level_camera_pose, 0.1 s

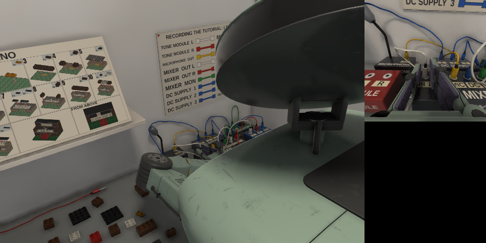R 41 636 1009, -53 12 84, 85 -3 53, 20. Base. Camera 706, -3 43 90, 100 8 0
R510659502447512584585497553020 B500500500

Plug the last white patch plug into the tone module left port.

R511659502
